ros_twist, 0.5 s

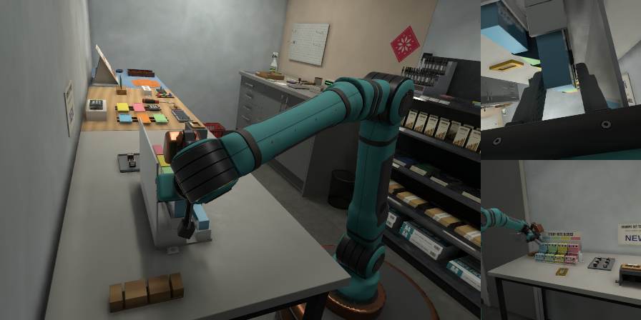R 741 87 117, 6 -78 -62, 100 7 0, 36. Base. Camera 832 675 453, -34 -86 -38, -94 32 11

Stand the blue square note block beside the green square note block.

twist: {linear: {x: -0.006, y: 0.010, z: 0.049}, angular: {x: 0.00, y: 0.00, z: 0.20}}
gripper: {position: 0.036}
cmd_vel: {linear: {x: 0.000, y: 0.000}, angular: {z: 0.000}}
